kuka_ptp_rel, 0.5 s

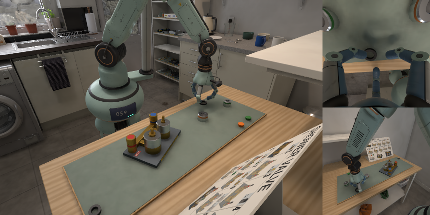R joints -47 25 113 -11 37 170, 289 328 39, 0 0 -100, -41 -91 0, 48, tips 0 -32 132, 27 16 132, -28 16 133. Torso joints 261. Base. Camera 901 -203 469, -77 39 -51, 46 89 -2

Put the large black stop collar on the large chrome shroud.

PTP_REL {A1 -1.58, A2 1.74, A3 -0.84, A4 -0.28, A5 -0.86, A6 0.59}
GRIP(48.3)
